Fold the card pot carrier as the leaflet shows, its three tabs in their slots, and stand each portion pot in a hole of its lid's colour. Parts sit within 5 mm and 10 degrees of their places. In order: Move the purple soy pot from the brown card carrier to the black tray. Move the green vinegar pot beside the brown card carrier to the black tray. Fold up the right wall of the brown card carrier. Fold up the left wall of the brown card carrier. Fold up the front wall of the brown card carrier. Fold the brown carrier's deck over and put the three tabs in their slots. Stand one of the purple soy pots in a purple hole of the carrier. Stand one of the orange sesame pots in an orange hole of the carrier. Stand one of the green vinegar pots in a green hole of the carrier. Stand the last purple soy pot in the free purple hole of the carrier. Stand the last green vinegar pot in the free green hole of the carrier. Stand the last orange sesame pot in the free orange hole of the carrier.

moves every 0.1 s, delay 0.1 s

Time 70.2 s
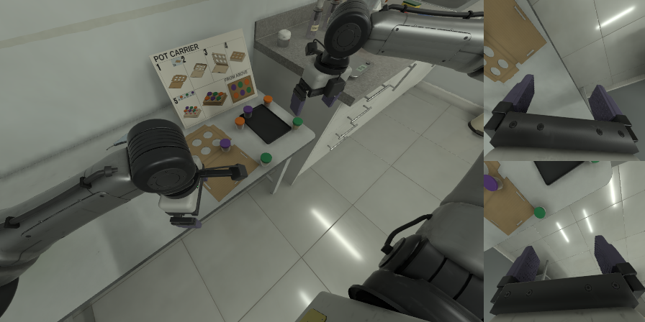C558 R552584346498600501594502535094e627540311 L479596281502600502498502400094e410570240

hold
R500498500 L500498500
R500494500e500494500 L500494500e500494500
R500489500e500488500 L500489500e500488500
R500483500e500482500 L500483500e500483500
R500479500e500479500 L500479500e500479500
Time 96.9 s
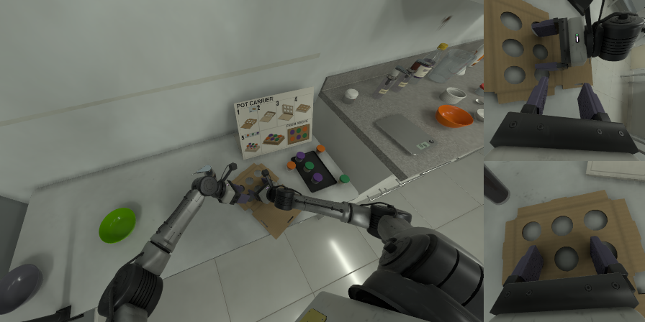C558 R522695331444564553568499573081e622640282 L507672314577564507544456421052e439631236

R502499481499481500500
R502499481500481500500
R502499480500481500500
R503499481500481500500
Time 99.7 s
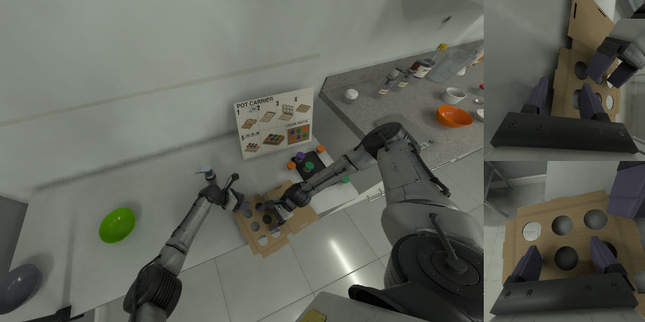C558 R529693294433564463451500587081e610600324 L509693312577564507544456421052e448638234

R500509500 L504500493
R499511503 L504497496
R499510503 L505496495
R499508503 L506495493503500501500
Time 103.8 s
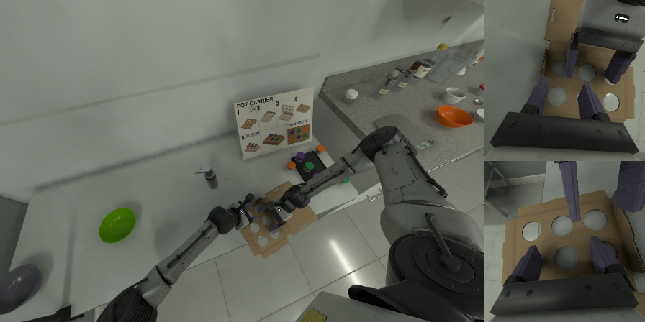C558 R529696293433564463451500587081e609602324 L512688299561571536548504412052e431640219

R478495512500505500500 L472496466515505508500e471502461
R472496516500507500500 L489497461516506508500e487515453
R470495518500508500500 L509497459516506508500e508528448
R473496517500507500500 L528500460514505508500e524534451
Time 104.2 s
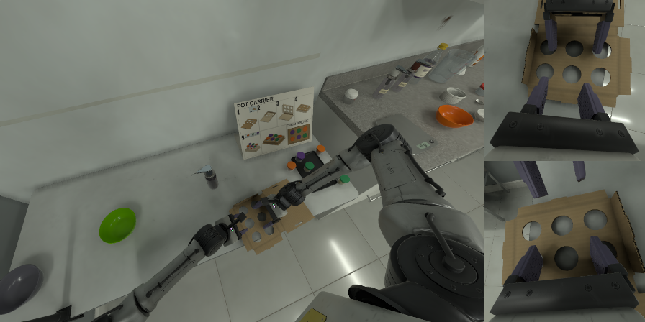C558 R520694298431564467458500591081e604603326 L505686285556569546539527412052e425646201

R478497515501506500500 L534504464513504507500e527529460
R486498509 L524514479509502504500e520518477
R494499504 L508522495504501502500
L497519511
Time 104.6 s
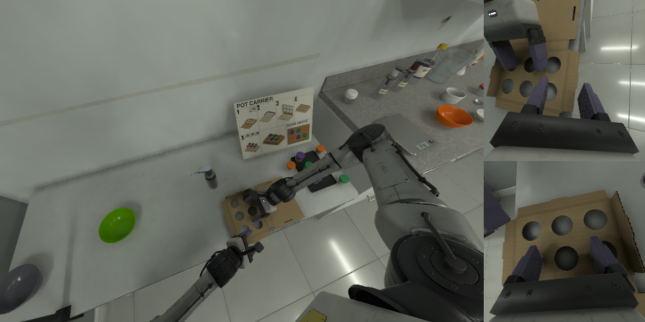C558 R513693303429564472464500593081e601604327 L515689273552566554533544416052e433654190

L493509519
R501505500 L494502516
R500510500 L497499508
R501513496 L499497504
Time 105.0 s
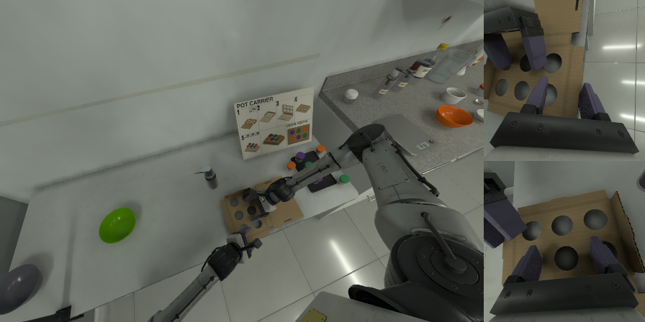C558 R512694304428564474465499594081e601605326 L513693278552566554532543416053e433653194

R501511496 L498496505
R501508497 L497494508498499498500
L496493512494499497500
L494493517489499495500e491486527
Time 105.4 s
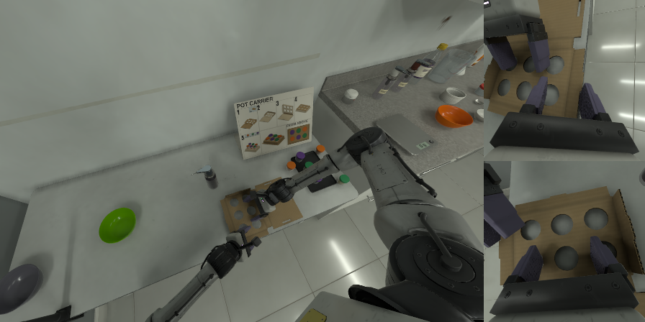C558 R512696304428564473465499594081e600606326 L513693279553567551532540414054e432651197

L493495521486500494500
R501505496499499500500 L493500522484499494500
L493507519484499494500
R502505494 L494513516485499494500
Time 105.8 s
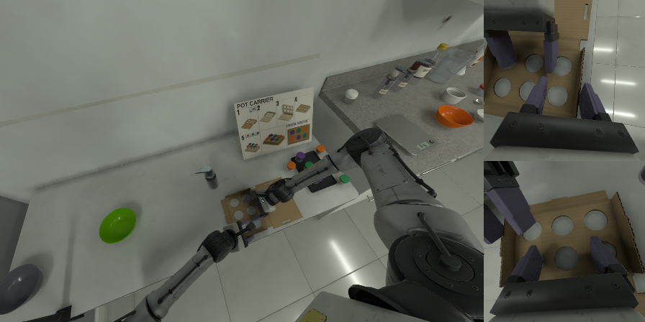C558 R512696305428564474466499594081e601607326 L510692285559572536535517408054e429645209

L495518513487499495500
L498514507492500497500
L499508501497500499500
L499507501
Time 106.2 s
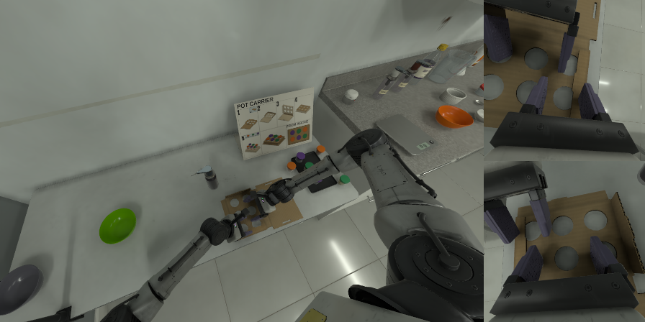C558 R512696305428564474466499594081e601607325 L509696289565573523535498406054e431644214

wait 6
R502505494499498499514
hold
L499505500
L500497499e496497501
R502505494499498499504 L500488498
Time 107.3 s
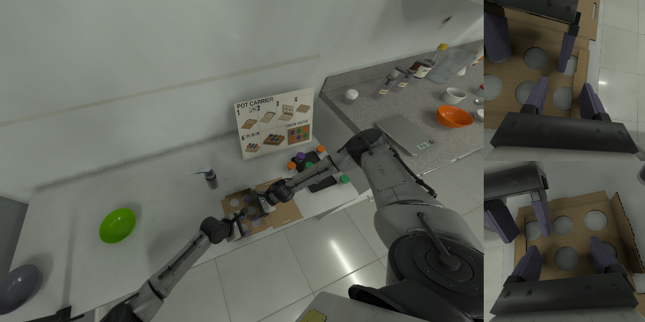C558 R512696305428564474466499594083e601607326 L509696289565573523535498406053e431643214

R501505493500498499496 L501481496
R502505492 L502481494
R502505493500499500500 L501488495
hold
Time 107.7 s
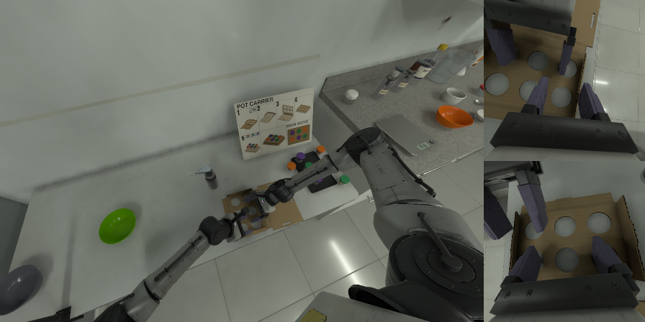C558 R512696304428564473464500593083e600607326 L509689288564573524536500407052e428642214

hold
R501505497500500499490
R500505497500500499490
R500505498500500500490
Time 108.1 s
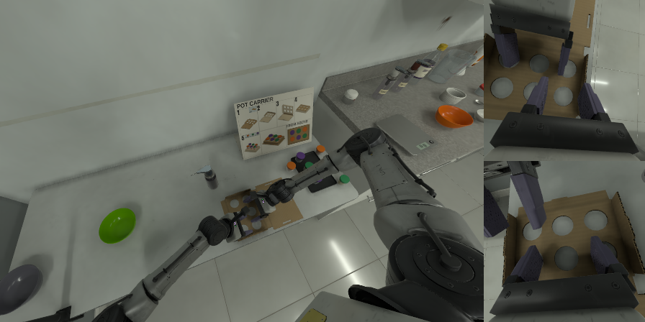C558 R512696304428564473464500593082e600607326 L509688288564573524536500407052e428642214

hold
hold
hold
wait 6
R500500498500500501500 L486500500498500504500
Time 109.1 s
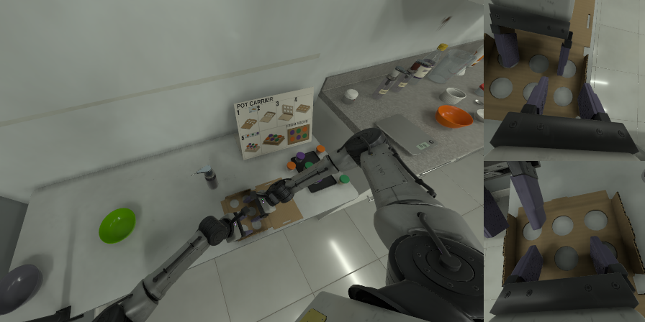C558 R512696304428564473464500593081e600607326 L509688288564573524536500407052e428642214

R501495498499500502500 L471500503497500509500
R500490498499500504500 L456500507495501513500
R500487501499500504500 L450501509494501516500
R501491501499500503500 L449506509494501516500e483478511
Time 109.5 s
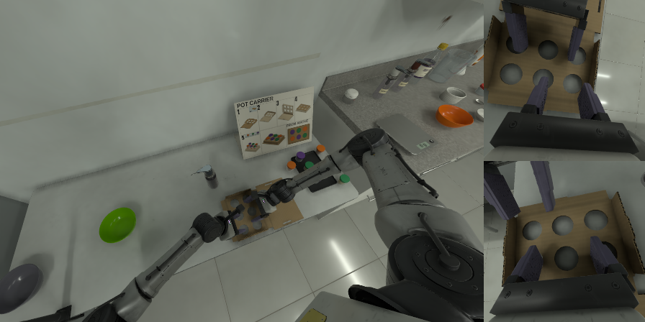C558 R513694303426561472464499593081e604606325 L497688289554582520535500406052e422635217

L455512507495501514500e489483509
L472520504497500509500e498494505
L490524501
R501501500 L502519500
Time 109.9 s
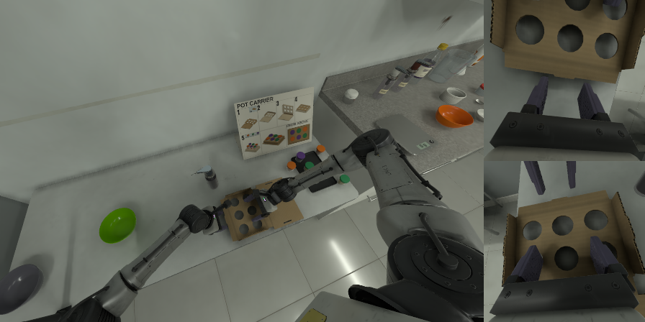C558 R513692303425559472464500593081e604606325 L482694292540591515535500406052e420632219

L505510502
L508503503500500500500
R499501500 L510501504
R500505500500500498500 L509501503
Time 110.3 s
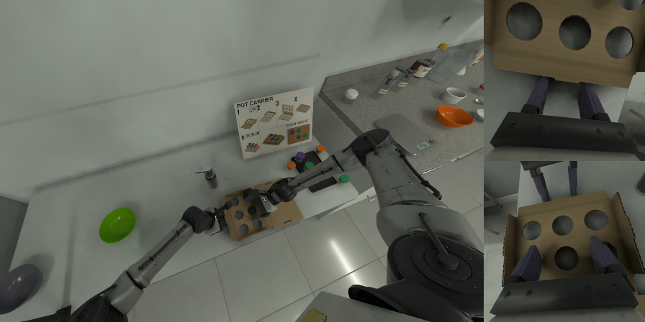C558 R513692303425559472464500593081e604606325 L484698292539591515535500406052e423634220

R500509499501500496500
R498512499501499496500 L504500501
R498513498501499497500 L505500501
R498509499501499498500 L508500502
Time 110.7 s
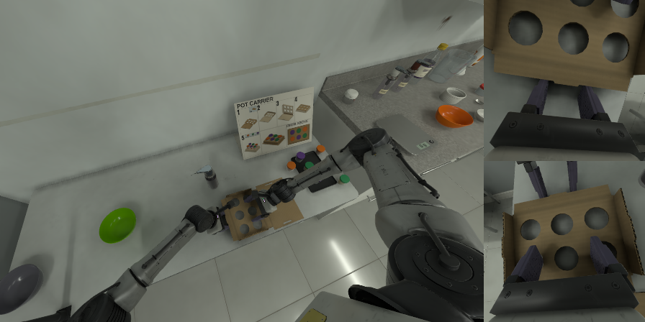C558 R513695304427563473465500594081e602606326 L485698293539591515535500406052e423634220

L511500503
L515500505
L519499506
L523498507502500494500
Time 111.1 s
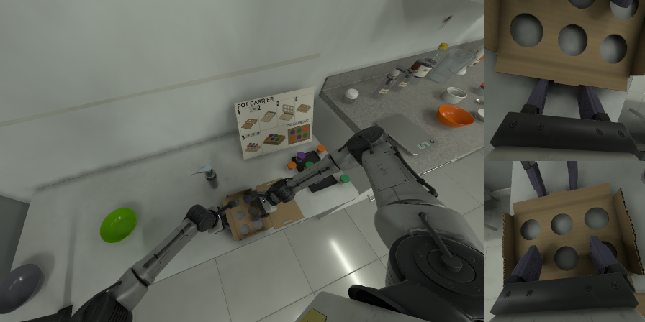C558 R513696304429565473465500594081e601606326 L486698293537592514535500406052e425634222

L522497507503500492500
R498505498 L520494506504500489500
L521492506505500486500
L521493506506500484500e506508495
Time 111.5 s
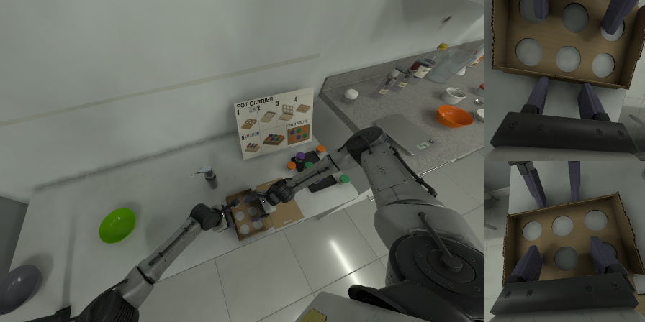C558 R513696304429565473464500593081e601606326 L492697296547587518535500406052e428637221

R497505497500500500500 L519495506506501485500
L516498505505501487500
L515501504504500488500
L512506502503500492500
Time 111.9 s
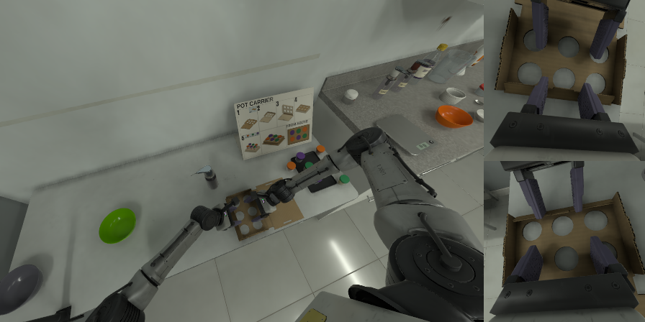C558 R513696304429565473465500594081e601606326 L499695299562575523535500406052e430640219

L511511501
L507510499
hold
hold
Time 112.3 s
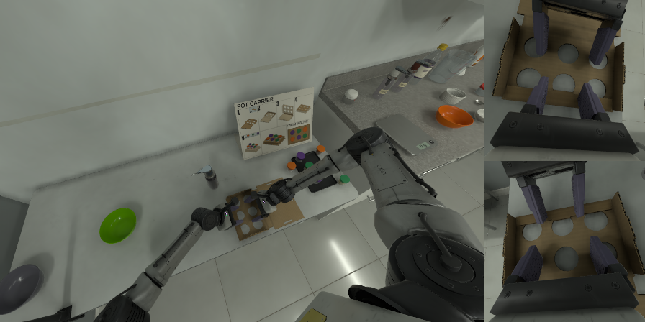C558 R513697304429565473465500594081e601607326 L500696299566571525535500406052e432641218

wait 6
R497504497500499501514
hold
L506508499
L503499498
L499489496
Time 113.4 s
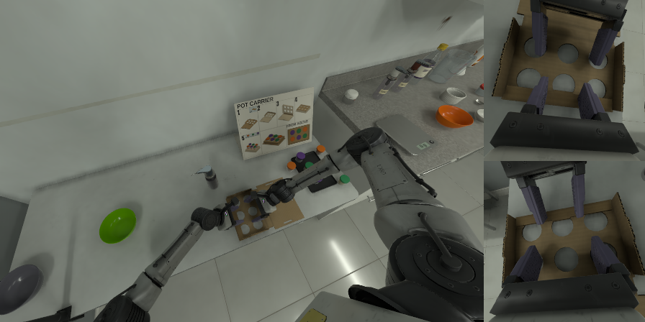C558 R513696305429565473464500593092e600607326 L501695299566571525535500406052e432641218

R499505493500500500490 L491481493
L488481493
R499505495 L490488495
hold
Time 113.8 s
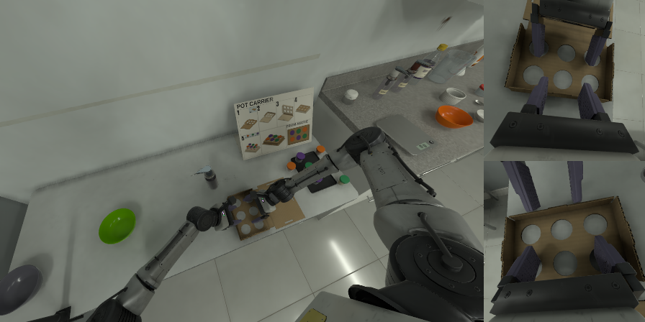C558 R513696304429565473464500593093e600607326 L497688298566571525535501406052e427639216

hold
R499505497500500500484
hold
hold
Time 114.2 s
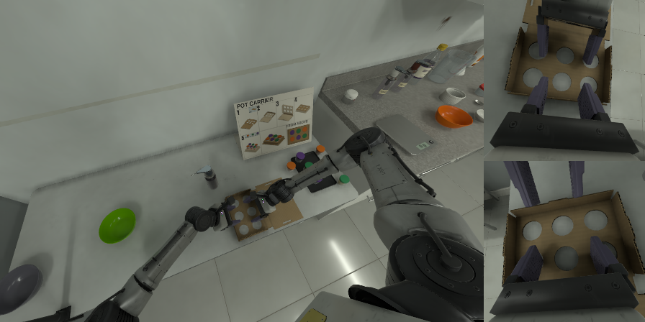C558 R513696304429564472464500593081e600607326 L497688298566571525535500406052e427639216

hold
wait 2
R499503498 L491499496501500495500
R499501498 L483498492503500490500
R499498498500500501500 L477499490505500488500
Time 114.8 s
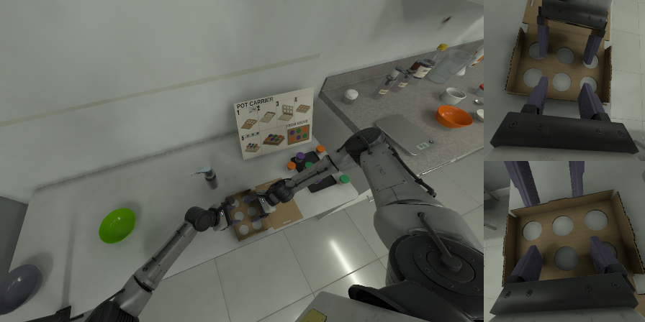C558 R513696304429564473464500593081e600607326 L495688297569568525535500406052e425640213

R500494498499500503500 L480501491505500487500
R502487501498500506500 L488510496505500486500
R504481502496500509500e516498494 L496517499505500487500
R505478502496500510500 L502518500503500491500
